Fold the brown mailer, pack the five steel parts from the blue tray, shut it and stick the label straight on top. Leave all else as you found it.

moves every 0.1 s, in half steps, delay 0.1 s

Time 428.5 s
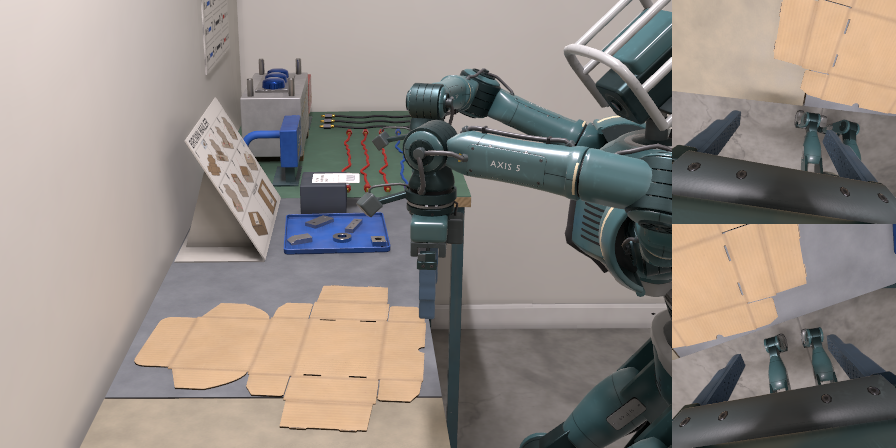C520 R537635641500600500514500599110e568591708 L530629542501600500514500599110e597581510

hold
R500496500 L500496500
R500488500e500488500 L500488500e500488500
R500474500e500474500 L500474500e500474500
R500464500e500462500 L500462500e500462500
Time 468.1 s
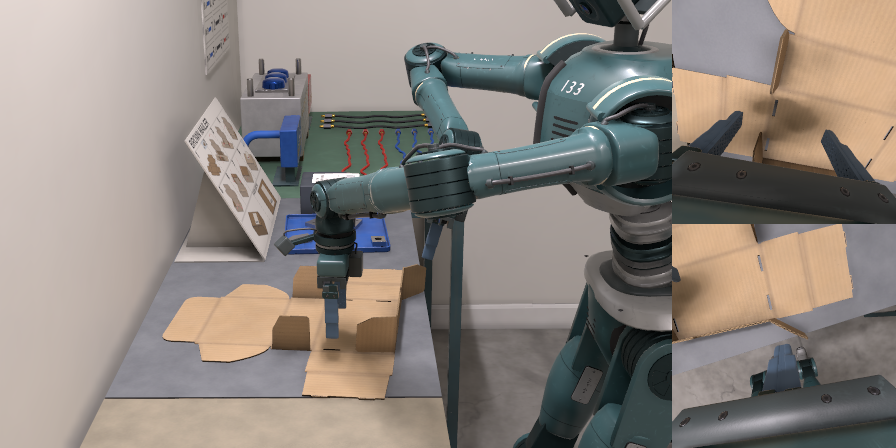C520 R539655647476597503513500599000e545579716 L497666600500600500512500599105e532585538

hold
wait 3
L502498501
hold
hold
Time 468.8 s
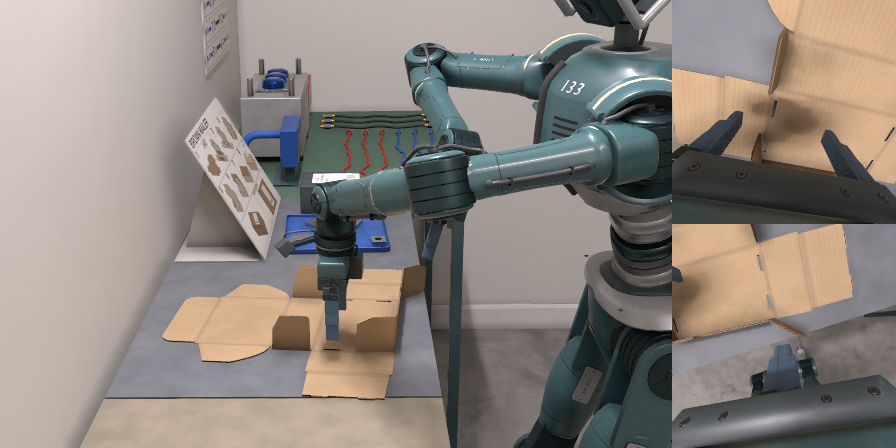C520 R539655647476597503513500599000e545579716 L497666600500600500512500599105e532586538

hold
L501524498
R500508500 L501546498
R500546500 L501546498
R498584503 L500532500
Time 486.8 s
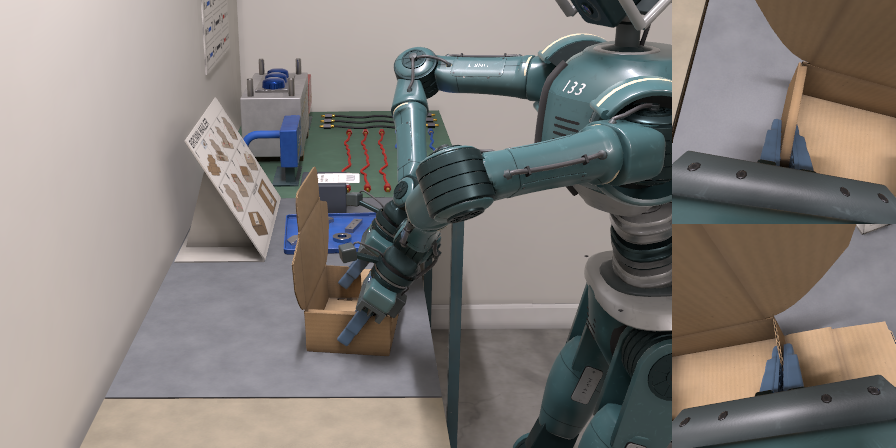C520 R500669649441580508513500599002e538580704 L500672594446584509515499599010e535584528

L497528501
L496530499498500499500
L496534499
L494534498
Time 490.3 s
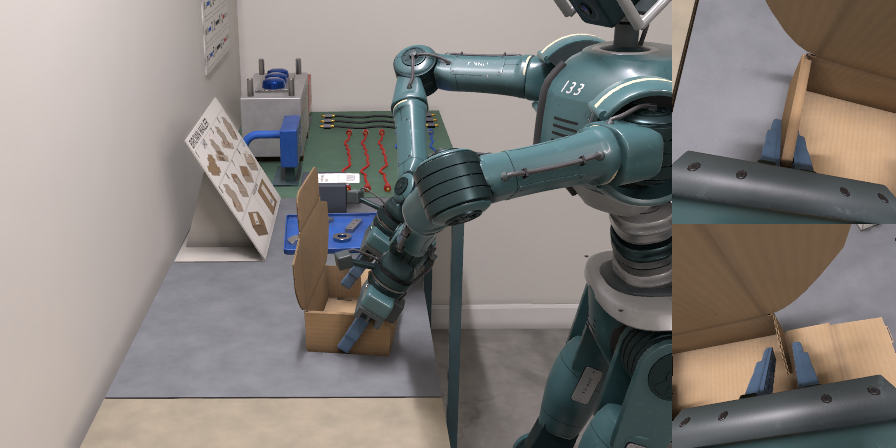C520 R503665648444582507514501599024e539577705 L500674594449586508515499599009e535584528

R538442504500506493494
R532460538498504482500
R526476576497502469490
R523486595494500462500e573482600
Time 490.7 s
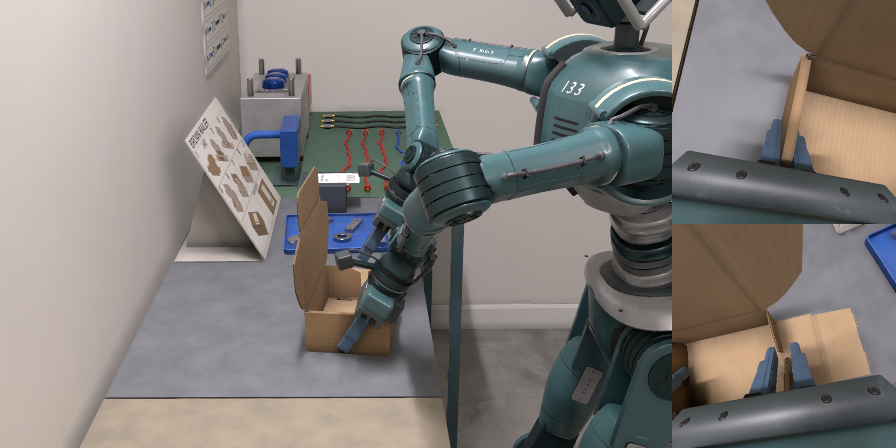C520 R510656653452588508516500599014e542570710 L500674594449586508514499599009e535584528

R525492596492500461496
R523504595494500462500
R520518595494500462494e562522558
R520530593492500461500e553534547
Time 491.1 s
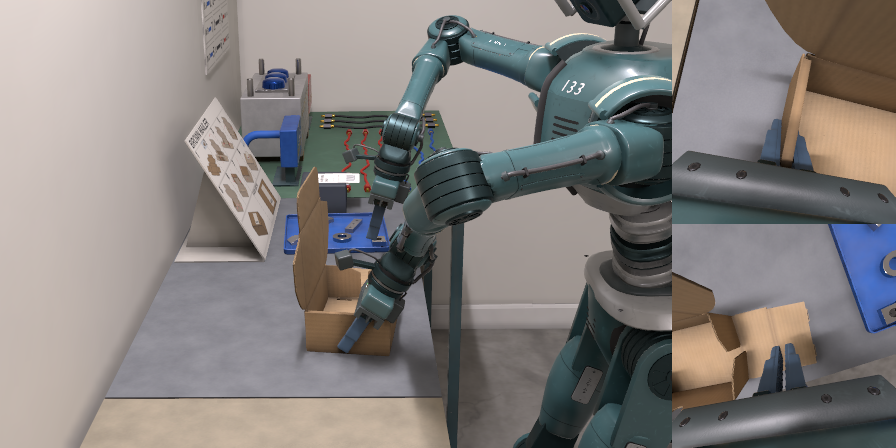C520 R515655673479598503516500599001e557567729 L500674594449586508515499599009e535584528

R519536587494500462500
R510524553498498477500
R503508517500498493500
hold
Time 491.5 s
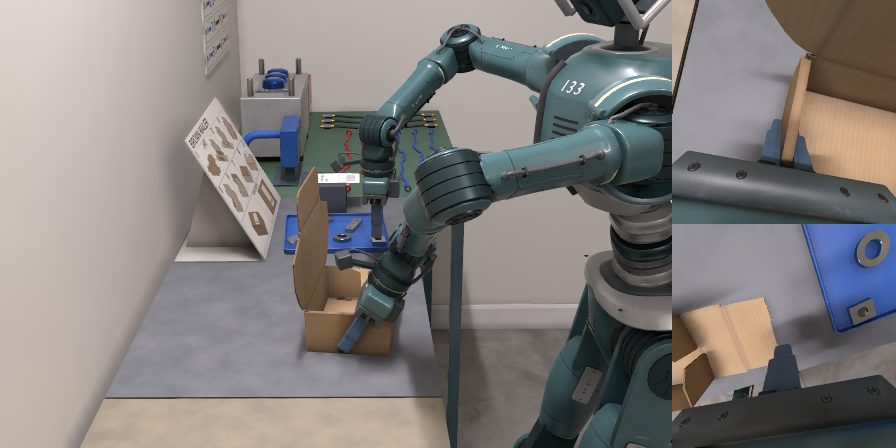C520 R518660688500600499516501599000e565573736 L500674594449586508515499599009e535584528

R500500500
R499506502
R499532502
R498560499
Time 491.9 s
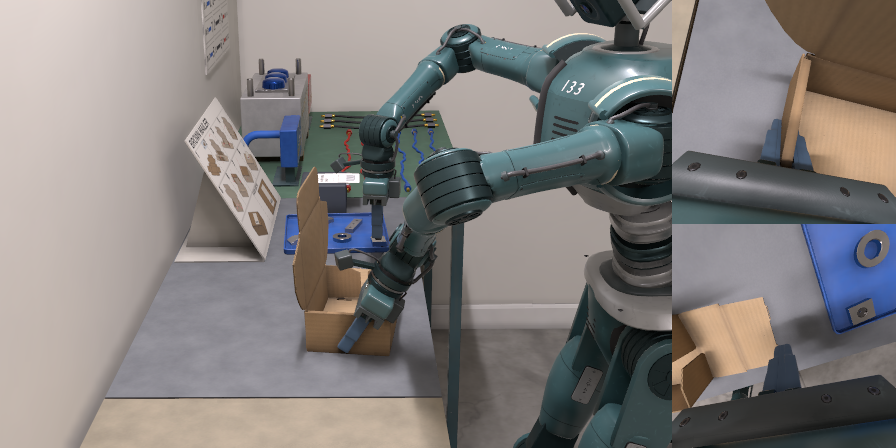C520 R518661688499600500516500599000e565573736 L500674594449586508515499599009e535584528

R498574499
R498570499
R500552500e490532493 Le501506498
R499532497e498524499
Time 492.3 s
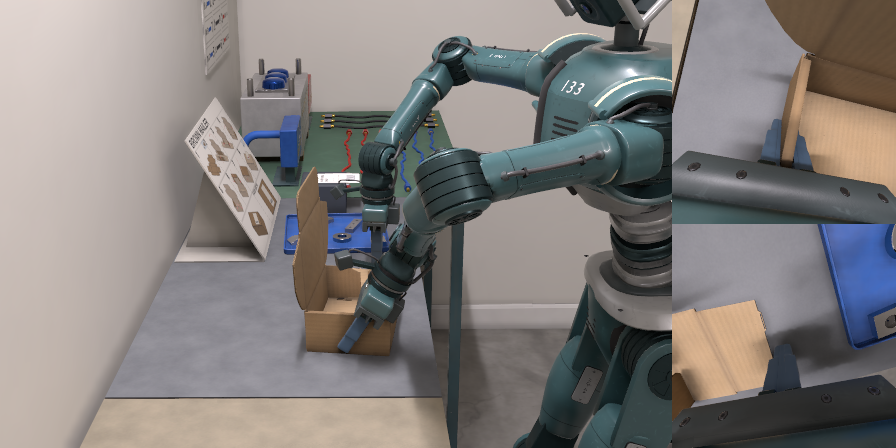C520 R518676688500600500516500599000e561579734 L500674594449586508515499599009e535584528

R498514489e493518493
R496508478e486508488
R495502475 L499504502
R496494473494500501500
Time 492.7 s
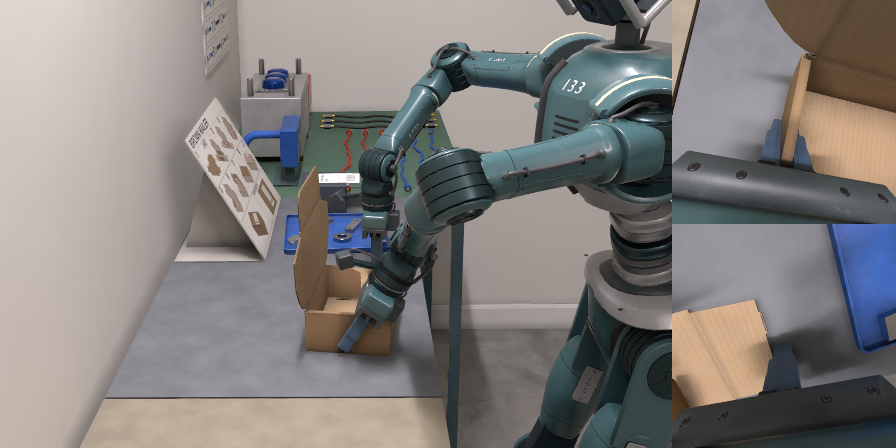C520 R518677686500600500516500599000e560582732 L500674594449586508515499599009e535584529

R496482485486500503500
R497470483473500504500
R496462481459498507500
R496460473450498510500
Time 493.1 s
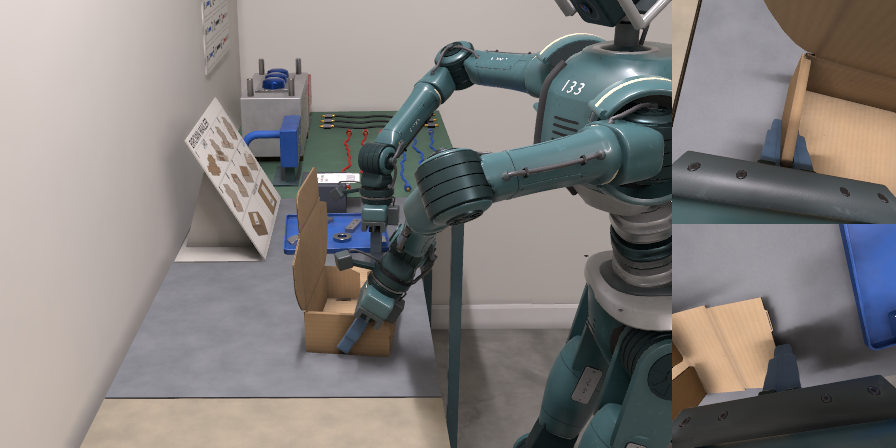C520 R517672684498599484516516597000e566582737 L500674593449586508514500599009e535584528

R495464461447500510500
R492472447454500508500
R490476440
R490472447496500502500
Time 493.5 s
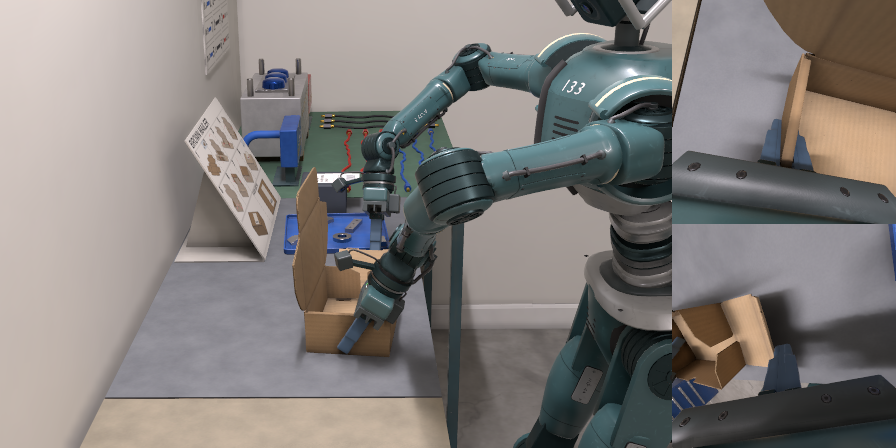C520 R516666675493590457514544589000e572584741 L500674593449586508515500599009e535584528

R491460448
R493456449501500498510e471476485
R490460443500500500509
R491468438500500500523
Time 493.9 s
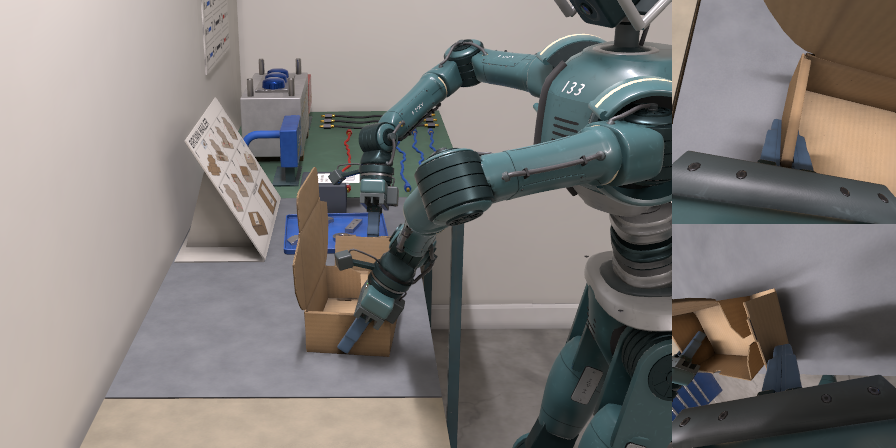C520 R514658666493591458515542589004e568581738 L500674594449586508515500599009e535584528

R491478441
R491488448501500498529
R493502464503500499500
R494512477504500501525
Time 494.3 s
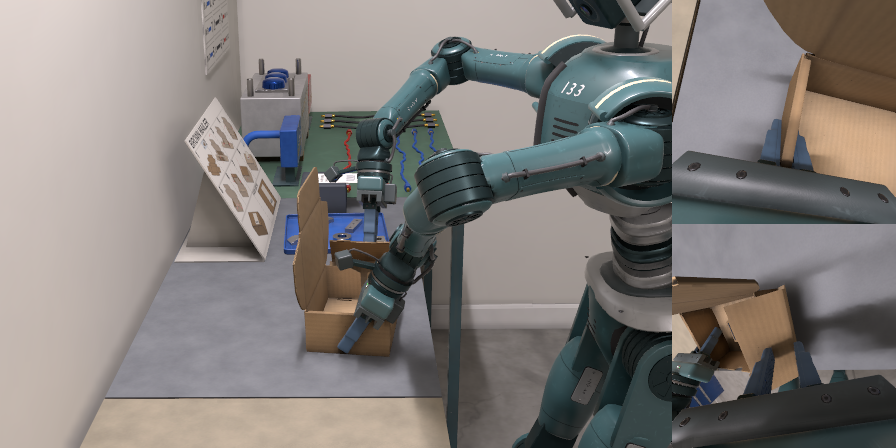C520 R512654653493591459515541590036e559579731 L500674594449586508515500599009e535584528

R497518483504500501500
R497518483503500502522
R497520483499500512500
R496520481496498517496
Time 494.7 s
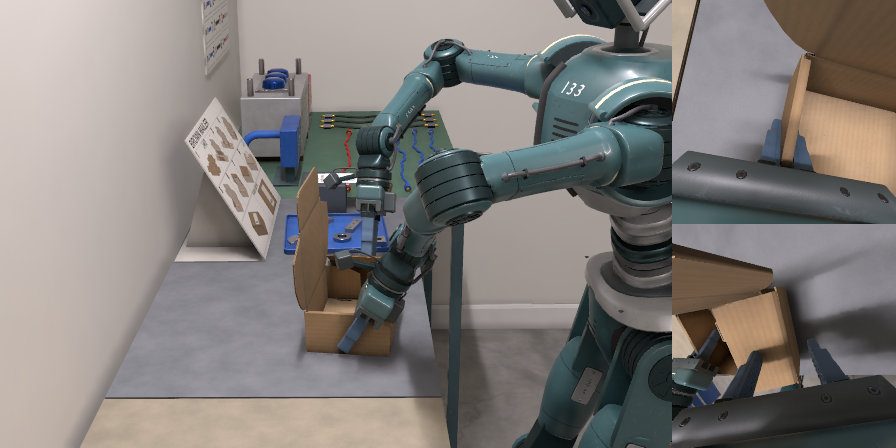C520 R512658649489591461513541590068e556580729 L500674594449586508515500599009e535584528

R497520476507500512500
R497520472522502503479
R497520476537502496500
R496524485541504493488
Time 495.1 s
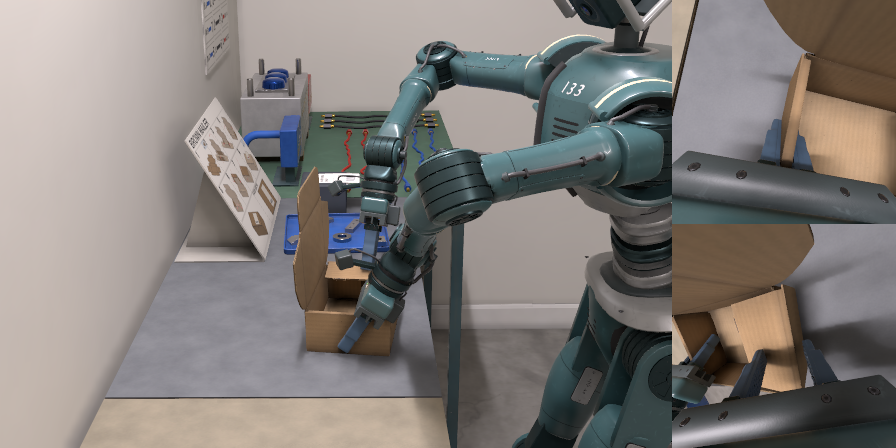C520 R511662644485595473512528595046e548579720 L500674594449586508515499599009e535584528

R498528496532504495500
R499532504520502499500
R496536509517502514500
R489534512519502532500
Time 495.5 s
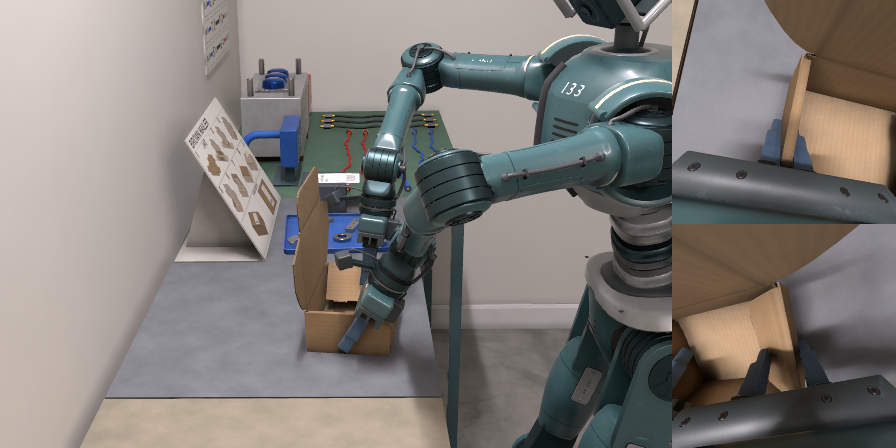C520 R511667644485598490515512598037e542579712 L500674594450586508515499599009e535584528

R486528510518504541500
R484520509518504541489e486514471
R482516509516504540500
R483510508513504535479
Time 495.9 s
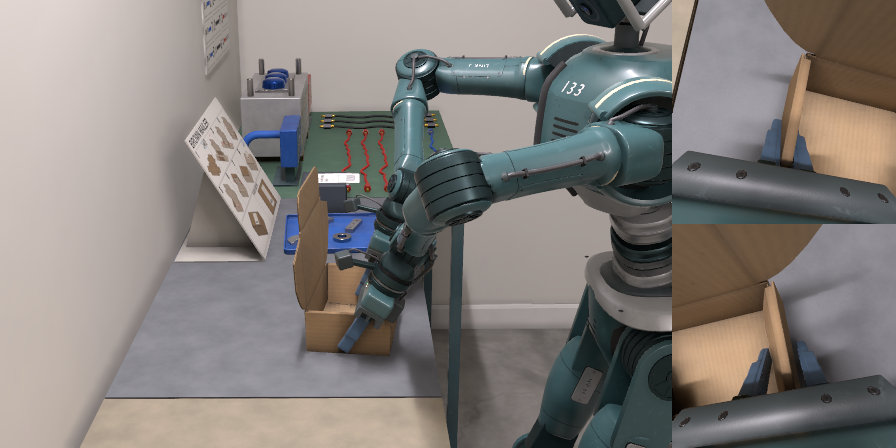C520 R508672646458590504515503599031e540581707 L500674594449586508515499599009e535584528

R491510513508504520500
R494510513504502508490
R496512509504502501490
R496512507503502499490
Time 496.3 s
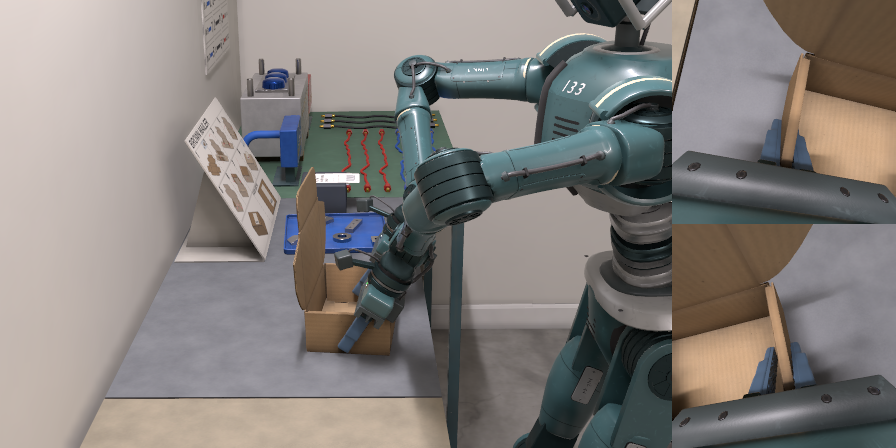C520 R507672646445583507515502599019e539584704 L500674594450586508514499599009e535584529

R496512507503502499490
R497510505502502497492
R496510502502502497493
R496510499501500498495
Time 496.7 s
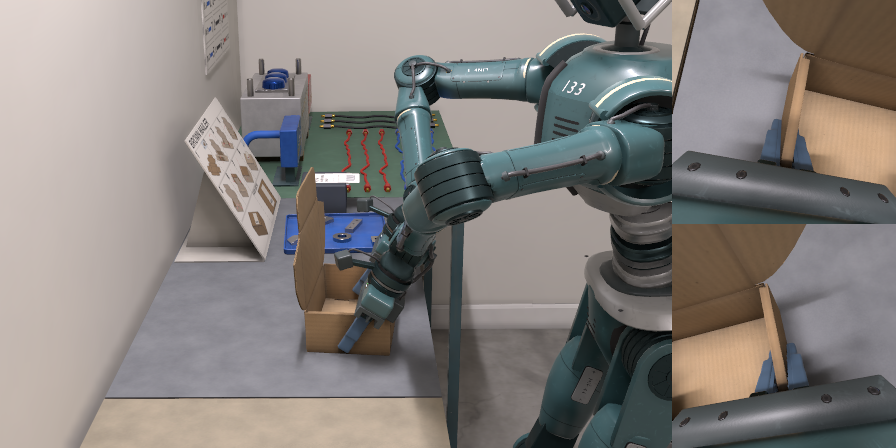C520 R506672647446583508516501599010e539584705 L500674594450586508514499599009e535584529

R496510499501500498495
R496510499498502499495
hold
hold
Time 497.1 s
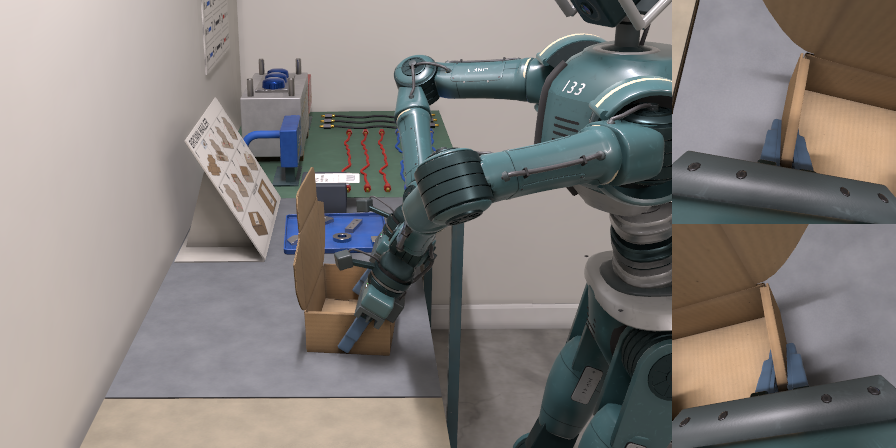C520 R506672647446583508515500599009e539584704 L500674594450586508514499599009e535584529

hold
R496516499498502499508
R496524499
R493532500
R494530501500500500508
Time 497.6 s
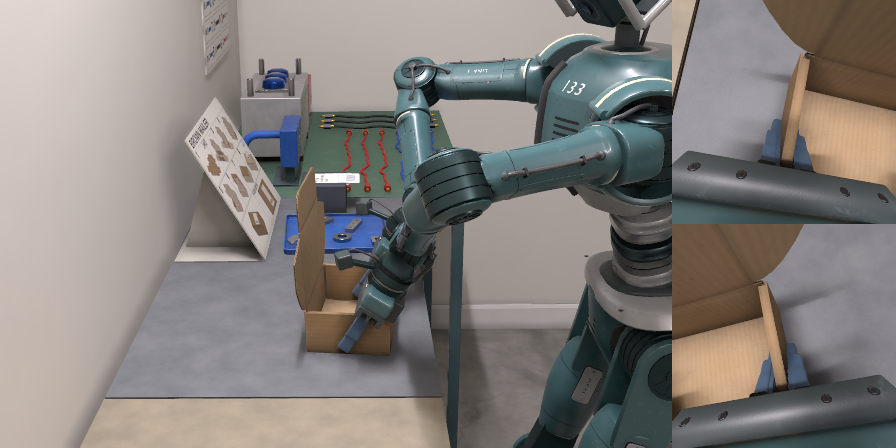C520 R506674647446584508516500599010e539585704 L500674594450586507514499599009e535584529

R493536503
R492540502
R491540503
hold
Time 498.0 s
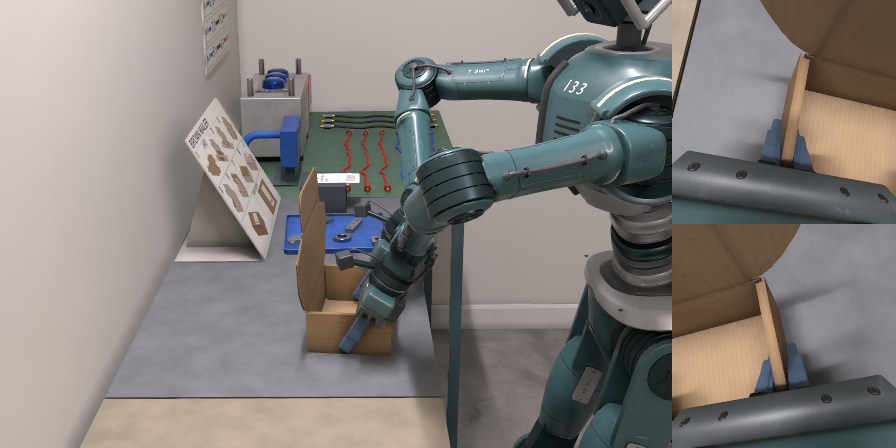C520 R507674647448585508515500599010e539585704 L501674594450586507513499599009e535584529

hold
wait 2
R491530503501500506510 L494502501501502503510
R493522503499500504512 L497502501502502501513
R496514502501500503500 L498502499500500500500
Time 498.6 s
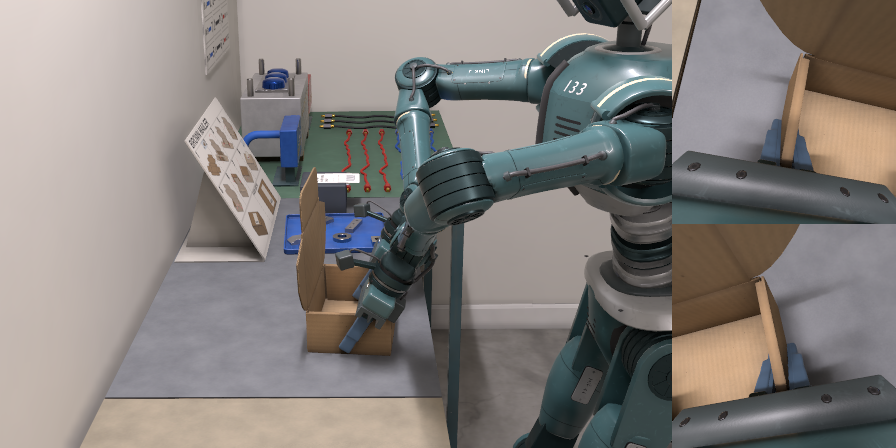C520 R507675647448585507515501599015e539585704 L501674594450586507513499599012e535584529

R501502503 L502496497
R514472500501500503500 L517462497500500500500
R531438497500498500500 L533422493
R538416497501498498500 L544400489499500497500e516428470
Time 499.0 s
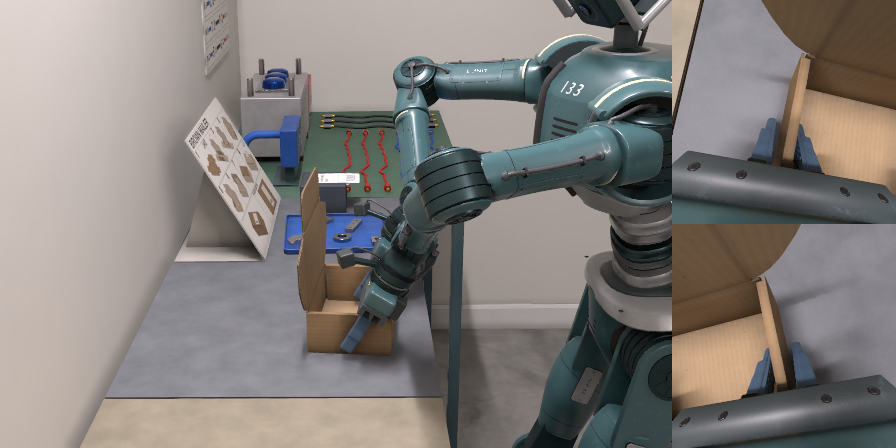C520 R509671647450586507515501599022e539581706 L503669593450587507513499599022e536579525

R538416497500498493511 L545404480498500492508
R525422502497498479500 L540414459496500481500
R513428509497500464518 L536424440494500469515
R505436511496500456500 L535428427495500465500
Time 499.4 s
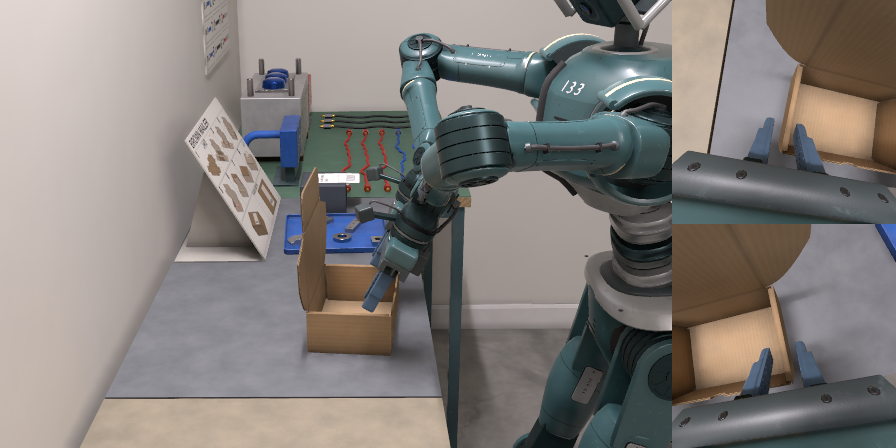C520 R515653647459591505514500599037e543569712 L512649587459591506513500599034e544564515

R499448509493500457500 L535428422494500462507
R498470503495500472500 L535428422495500461500
R499490502498500489500 L531434429496500463500
Re499494497 L520458456497500476500
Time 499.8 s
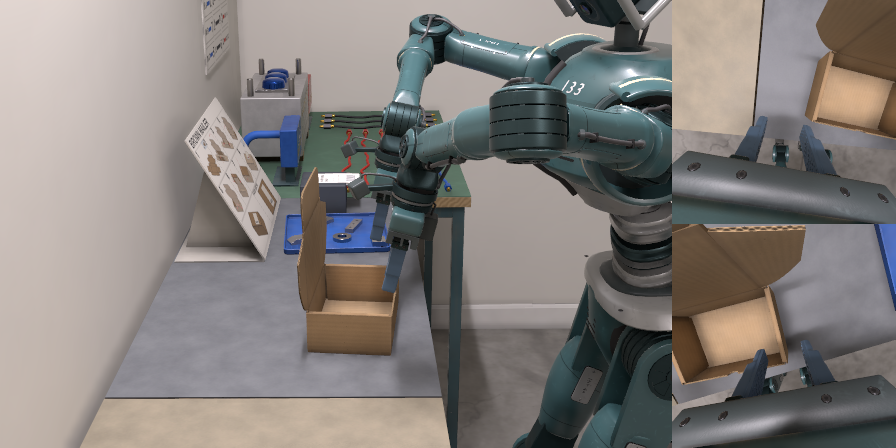C520 R516644648482598502514500599045e546565715 L520633571484599502513500599044e558557502

L508486484498500489500
L501498498
hold
hold
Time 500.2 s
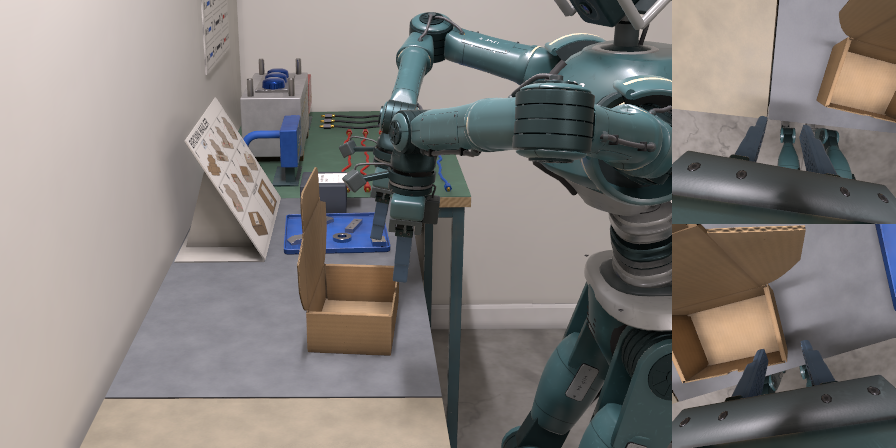C520 R516644649483598502514500599045e546564714 L522630567492600501513500599044e559557501

B501495501
B502488502
B503479503
B504473503
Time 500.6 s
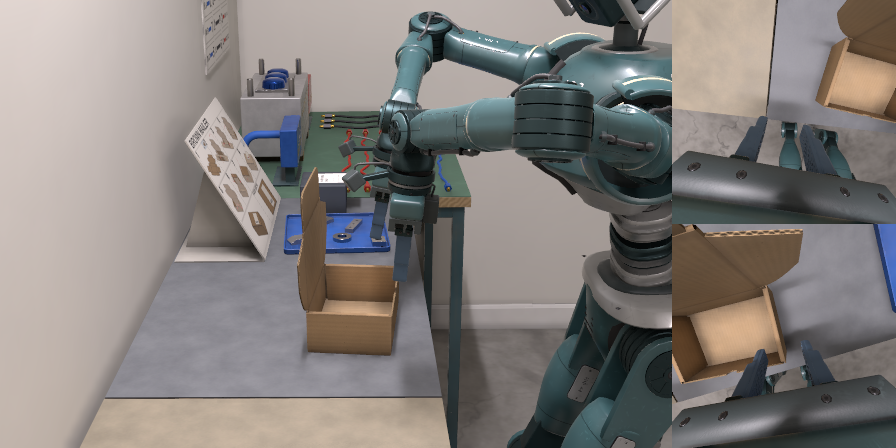C520 R515644650483598502513500599045e545564716 L522630568492600501513500599044e559557503

B505470504
R500500500 B504471504
B504475504
B503481502
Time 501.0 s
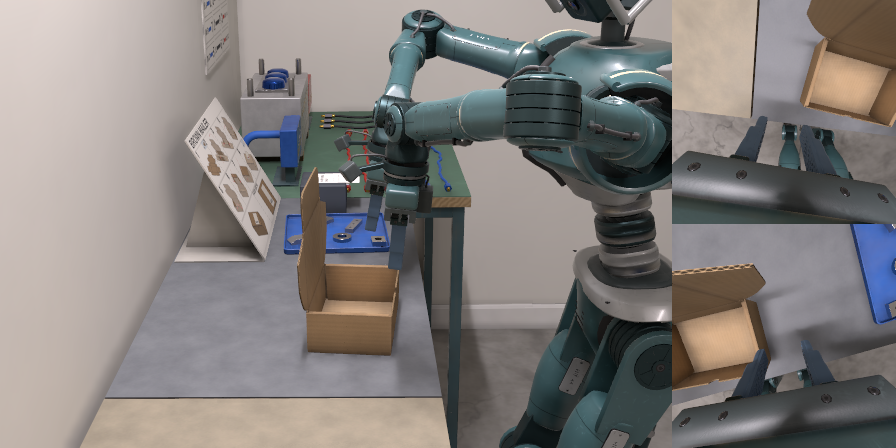C520 R513644661483598502512500599045e542564728 L521630580492600501512500599044e558557515

B502490501
hold
hold
hold
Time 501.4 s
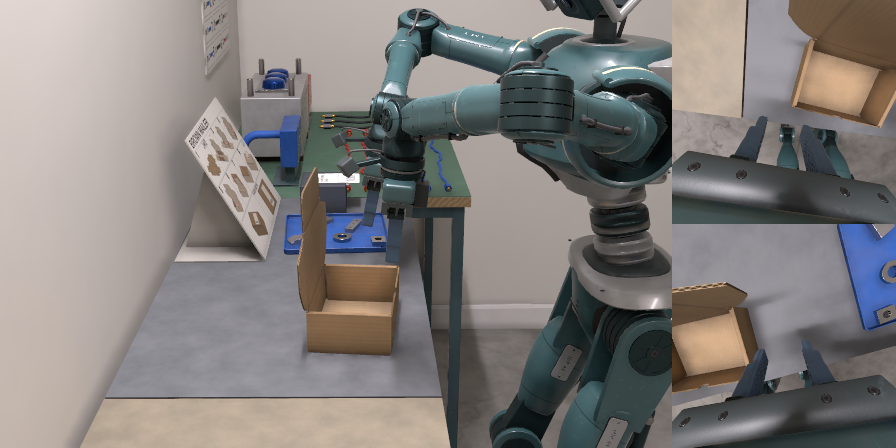C520 R512644666483598502512500599045e541564732 L520630585492600501511500599044e558557520

hold
hold
hold
hold
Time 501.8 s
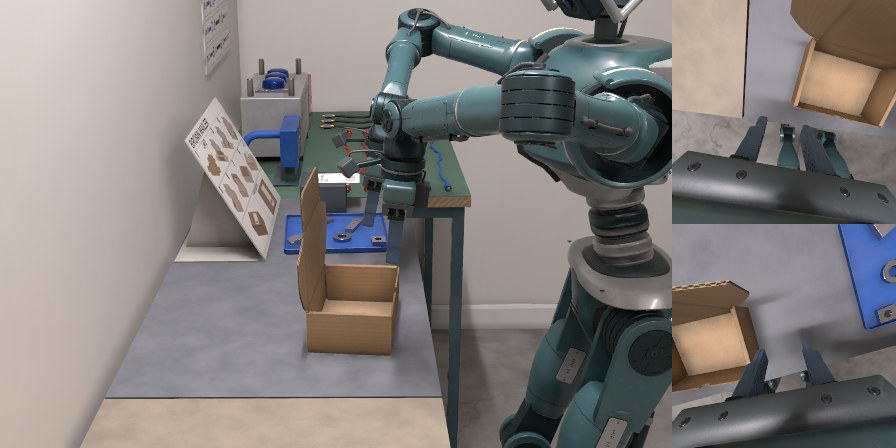C520 R513644666483598502512500599045e541564732 L520630585492600501511500599044e558557520

R496514553497534498500
R492526605493566496497
R492534630492580494500
R492532627493580496500
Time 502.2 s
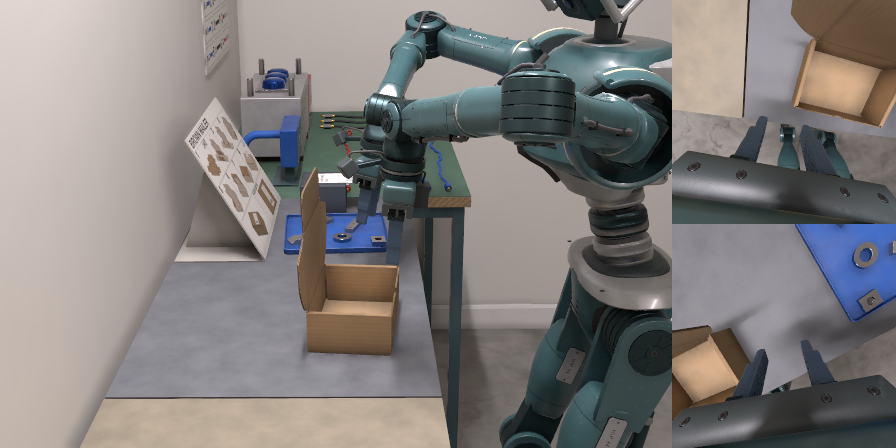C520 R511647680486599503542503591042e546566740 L520630585492600501511500599044e558557520

R491532624493580496500e564518562
R491532624493578496500e562520554
R492532627493580496500e558518543
R493532625493580496500
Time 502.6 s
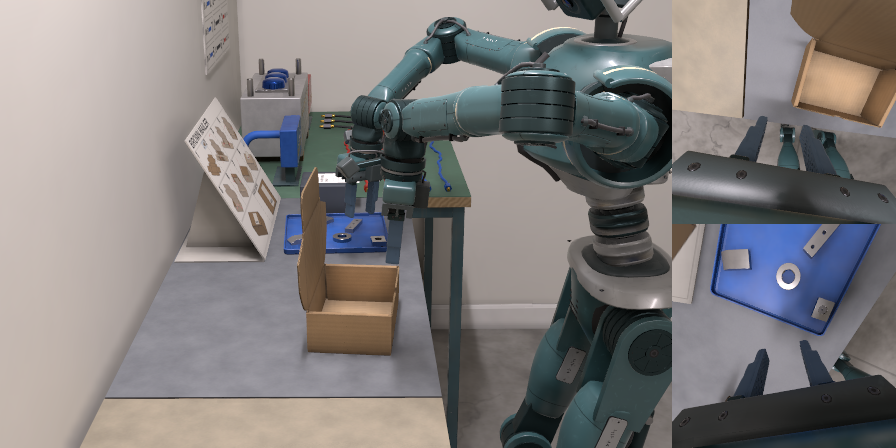C520 R510654707492600505586504551042e559571754 L520630585492600501511500599044e558556520

R490532623493580496497
R491532621492578494500
R491532621492578494500
R492530613493574496500
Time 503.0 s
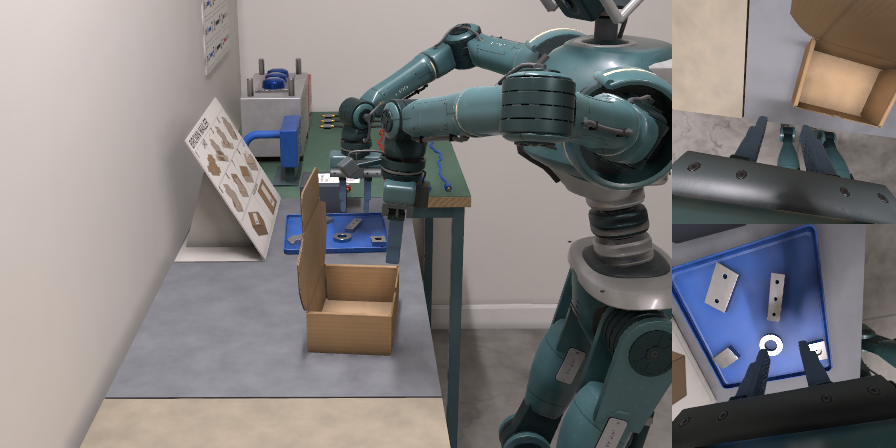C520 R507662737499600501599501486039e571577761 L520630585492600501511500599044e558557520

R495518572497546498500
R498506525
hold
R499500497502500501500
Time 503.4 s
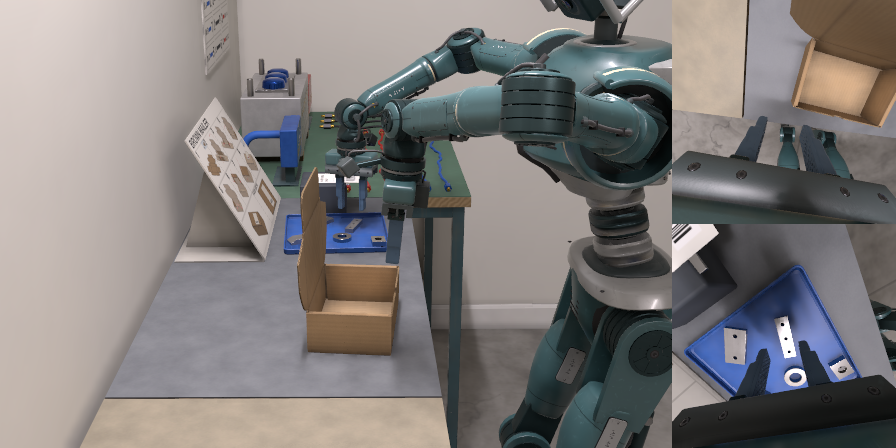C520 R507665746501600500594499466039e572578762 L520630585492600501511500599044e558557520

R500500500
hold
R500504500
R503530499e493502496
